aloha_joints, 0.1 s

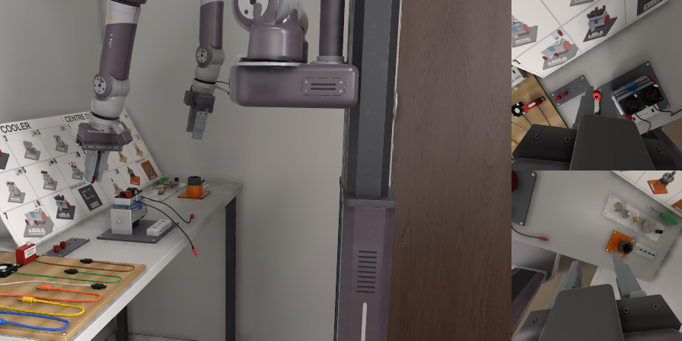R joints 23 7 59 111 4 -13 -58, 321 -304 985, 24 -12 -96, 48 -85 22, 52. L joints -21 50 29 85 -1 -2 -23, 488 21 912, 29 -11 -95, -69 -72 -12, 12. Torso joints 856. Base. Camera -41 1166 1159, 12 -97 -19, -99 -12 1
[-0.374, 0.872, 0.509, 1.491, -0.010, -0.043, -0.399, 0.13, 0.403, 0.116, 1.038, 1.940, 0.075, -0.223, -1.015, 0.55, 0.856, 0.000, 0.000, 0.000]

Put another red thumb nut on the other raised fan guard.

[-0.459, 0.916, 0.448, 1.441, -0.041, 0.132, -0.208, 0.09, 0.404, 0.116, 1.038, 1.940, 0.073, -0.222, -1.014, 0.55, 0.856, 0.000, 0.000, 0.000]
